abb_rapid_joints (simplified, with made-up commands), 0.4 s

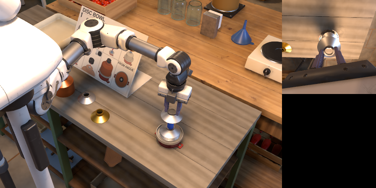R joints -18 93 87 108 86 93 75, 624 -280 178, 0 2 -100, 25 -97 -2, 34. Torso joints 686. Base. Camera -151 -725 1087, 58 44 -68, 62 -79 1
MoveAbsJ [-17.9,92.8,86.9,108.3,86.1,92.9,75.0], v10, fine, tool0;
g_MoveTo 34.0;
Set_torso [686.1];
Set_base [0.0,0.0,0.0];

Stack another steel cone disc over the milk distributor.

MoveAbsJ [-17.9,91.7,88.6,108.4,87.7,91.7,75.0], v30, fine, tool0;
g_MoveTo 22.0;
